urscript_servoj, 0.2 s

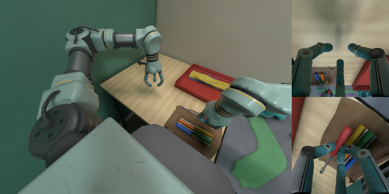R joints 107 19 -102 127 -125 95 78, 408 -30 79, 27 2 -96, -96 -3 -27, 7, tips 0 -20 147, 5 5 146, -6 5 146. L joints 102 60 -97 113 -112 100 56, 453 289 85, 5 -13 -99, 82 57 -4, 39, tips 0 28 147, 24 -14 147, -24 -14 146. Torso joints 251. Base. Camera 85 51 481, 49 41 -77, 64 -77 0
servoj([1.8629, 0.3240, -1.7746, 2.2087, -2.1818, 1.6538, 1.3675]) # right
rq_move(242) # right
set_thumb([0.000, -0.020, 0.147]) # right
set_index([0.005, 0.005, 0.146]) # right
set_middle([-0.006, 0.005, 0.146]) # right
servoj([1.7778, 1.0544, -1.6934, 1.9677, -1.9501, 1.7425, 0.9773]) # left
rq_move(185) # left
set_thumb([0.000, 0.028, 0.147]) # left
set_index([0.024, -0.014, 0.147]) # left
set_middle([-0.024, -0.014, 0.146]) # left
set_torso([0.251])
set_base([0.000, 0.000, 0.0000])

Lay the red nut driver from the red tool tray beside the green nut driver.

servoj([1.8558, 0.3383, -1.7685, 2.2873, -2.1956, 1.6761, 1.4354]) # right
rq_move(254) # right
set_thumb([0.000, -0.006, 0.141]) # right
set_index([-0.009, -0.005, 0.135]) # right
set_middle([0.009, -0.005, 0.135]) # right
rq_move(184) # left
set_base([0.000, 0.000, 0.0002])
